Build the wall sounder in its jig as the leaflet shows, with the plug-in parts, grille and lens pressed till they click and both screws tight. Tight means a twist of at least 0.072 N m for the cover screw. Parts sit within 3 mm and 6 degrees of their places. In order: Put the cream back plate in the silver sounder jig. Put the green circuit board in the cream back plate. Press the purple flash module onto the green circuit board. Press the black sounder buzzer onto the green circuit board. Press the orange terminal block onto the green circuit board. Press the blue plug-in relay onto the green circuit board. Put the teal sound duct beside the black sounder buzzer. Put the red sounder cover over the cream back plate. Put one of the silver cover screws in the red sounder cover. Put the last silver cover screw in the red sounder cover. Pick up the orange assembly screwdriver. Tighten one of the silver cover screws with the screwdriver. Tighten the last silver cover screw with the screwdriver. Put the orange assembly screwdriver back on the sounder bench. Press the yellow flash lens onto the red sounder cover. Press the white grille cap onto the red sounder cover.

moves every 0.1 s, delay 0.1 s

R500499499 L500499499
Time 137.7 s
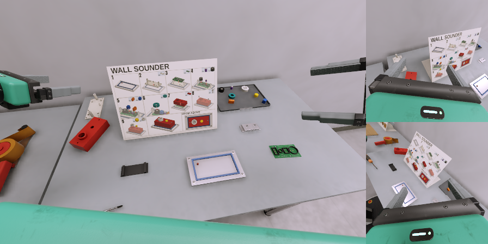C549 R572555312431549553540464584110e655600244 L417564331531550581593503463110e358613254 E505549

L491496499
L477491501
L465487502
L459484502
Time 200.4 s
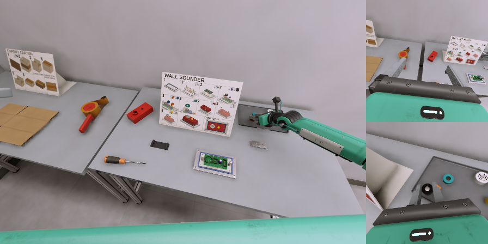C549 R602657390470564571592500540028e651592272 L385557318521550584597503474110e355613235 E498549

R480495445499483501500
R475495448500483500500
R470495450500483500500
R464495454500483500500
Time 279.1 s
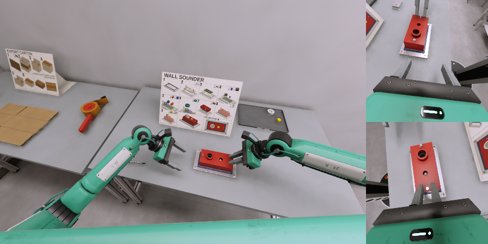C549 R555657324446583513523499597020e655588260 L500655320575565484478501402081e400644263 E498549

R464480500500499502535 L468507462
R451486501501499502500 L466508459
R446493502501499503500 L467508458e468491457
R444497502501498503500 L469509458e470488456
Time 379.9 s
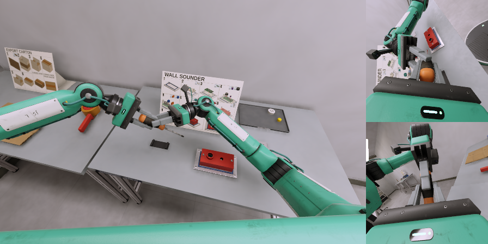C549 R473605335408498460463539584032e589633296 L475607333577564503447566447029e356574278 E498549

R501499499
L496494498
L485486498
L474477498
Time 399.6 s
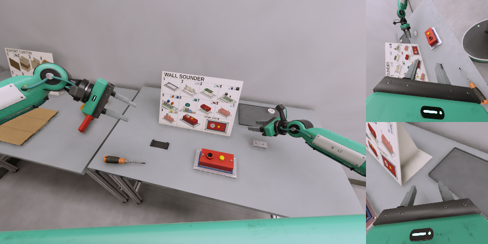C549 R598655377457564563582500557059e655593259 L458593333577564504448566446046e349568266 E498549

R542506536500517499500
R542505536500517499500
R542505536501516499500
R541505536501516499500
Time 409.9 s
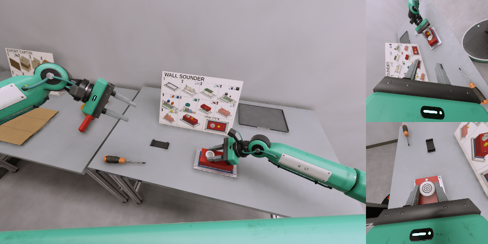C549 R532655330425563518523500597040e647607266 L458593333577564504448566446046e349569267 E498549

R500503499
R500500499
R500497499
R500496499
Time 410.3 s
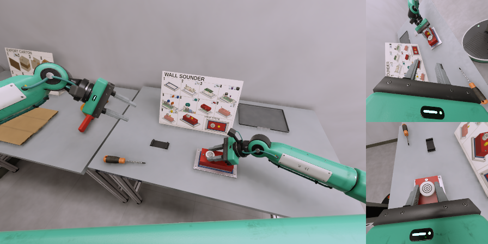C549 R532655330425564517523500597040e647607265 L458593333577564504448566446046e349568267 E498549

hold
hold
hold
hold
hold
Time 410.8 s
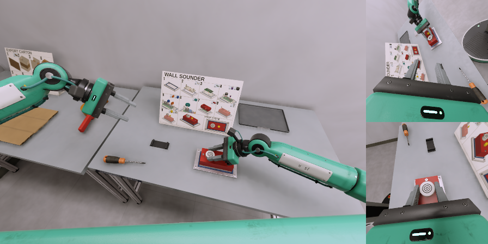C549 R532655330426565517523500597040e647607265 L458592333577564504448566446046e349568266 E498549

R500501499
R500502499500500500512
R500502499
hold
hold
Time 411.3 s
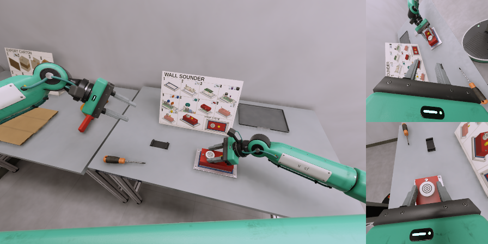C549 R532655330426565517523500597052e646607265 L458593333577564504448566446046e349568266 E498549

hold
hold
R500491498
R503481498
R516472497
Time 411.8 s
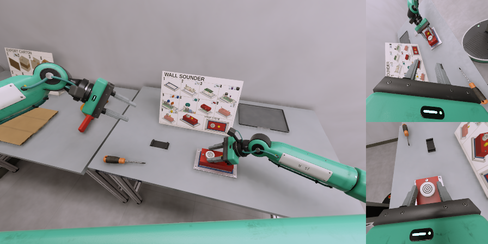C549 R532653329426565517523500597052e647607265 L458593333577564504448566446046e349568266 E498549

R529467495500500500508
R541468494
R546473493500500500500
R545478493
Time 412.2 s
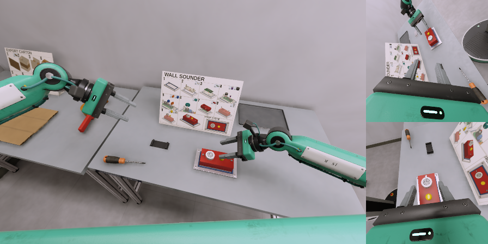C549 R545641328426565517523500597060e654594260 L458593333577564504448566446046e349568266 E498549

R539482494
R529487496
R519491497
R509495498
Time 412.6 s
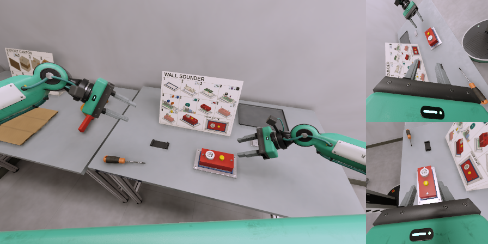C549 R560634326426565517523500597060e661578250 L458593333577564504448566446046e349568267 E498549

hold
hold
hold
hold
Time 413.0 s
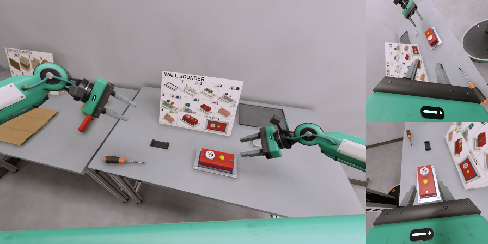C549 R561633326426565517522500597060e662576249 L458593333577564504448566446046e349568267 E498549

hold
hold
hold
hold
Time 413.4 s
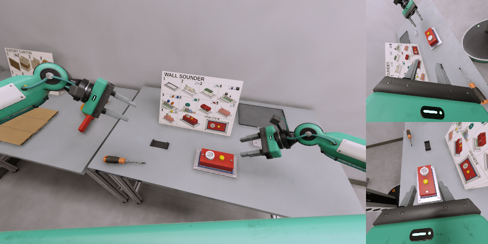C549 R561633326426565517522500597060e662576249 L458593333577564504448566446046e349568267 E498549

hold
hold
hold
hold
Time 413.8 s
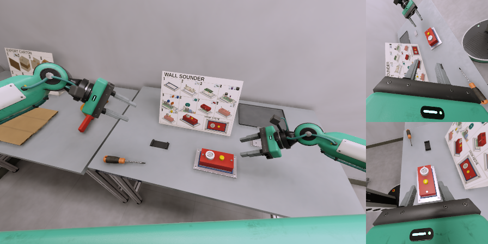C549 R561633326426565517522500597060e662576249 L458593333577564504448566446046e349568267 E498549

done
